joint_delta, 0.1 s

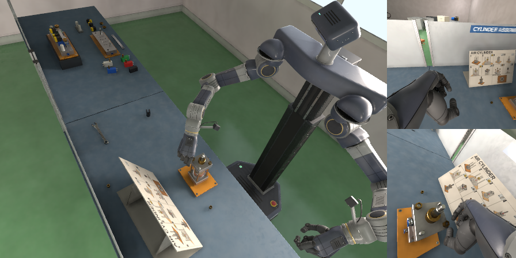R joints 38 55 -71 84 58 -65 -9, 559 -103 148, -1 0 -100, 72 69 0, 10, tips 18 30 106, 17 65 108, 7 44 74, -10 40 65, -21 39 60. L joints 87 69 -64 88 96 -72 15, 485 398 311, 10 -61 -79, -98 -18 1, 9, tips 18 -30 106, 18 -64 107, 6 -43 74, -10 -40 66, -22 -39 59. Torso joints 640. Base. Camera 999 371 1122, -44 -48 -76, -82 57 11

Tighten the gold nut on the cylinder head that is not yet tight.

R488490492529469496542499t500499500i500499499m500500500r500500501l500500500 L503499501501502498497501t501500500i499499500m500500500r500500500l500500499 B500500499
